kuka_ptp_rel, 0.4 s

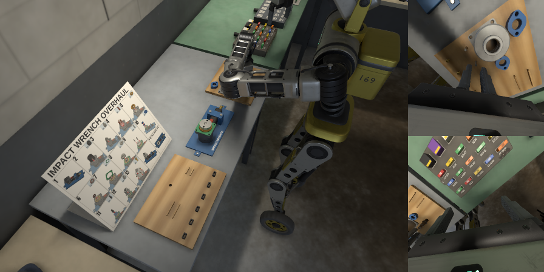R joints 104 93 -101 115 -89 93 -128, 329 -431 189, 0 0 -100, -50 -87 0, 110. L joints 72 7 -90 90 -108 88 -51, 384 -48 68, 0 0 -100, 71 -71 0, 20. Torso joints 481. Base. Camera 131 927 911, 25 -56 -79, -91 -41 0

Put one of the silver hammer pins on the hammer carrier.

L: PTP_REL {A1 -0.56, A2 -0.17, A3 -0.49, A4 -0.67, A5 -0.54, A6 -0.67, A7 -0.29}
L: GRIP(14.3)
